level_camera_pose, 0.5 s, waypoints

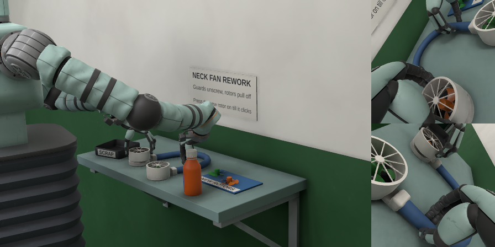R -13 565 1715, 0 100 0, -44 0 90, 14, tips 13 26 104, 17 52 105, 4 53 104. L -172 542 1813, 0 100 0, -98 0 -18, 64, tips 13 0 104, 20 -76 105, 5 -76 105. Base. Camera 585, -1 24 97, 100 4 0
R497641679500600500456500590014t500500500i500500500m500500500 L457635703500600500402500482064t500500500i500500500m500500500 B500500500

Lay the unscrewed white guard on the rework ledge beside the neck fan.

R497641679499600500455500589000t502518493i500488496m500495498 L457635703500600500432500427049t501476499i499511500m500510499
